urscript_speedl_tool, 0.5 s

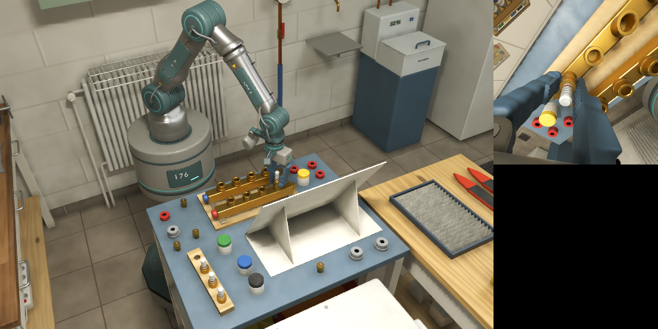R 48 1022 1185, -1 100 0, -78 -1 63, 26. Base. Camera 1973, -3 63 78, 100 5 0

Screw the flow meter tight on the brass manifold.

speedl(in_tool([-0.022, -0.013, 0.000, 0.00, 0.00, 2.13]), a=5)
rq_move(213)
set_base([0.000, 0.000, 0.000])
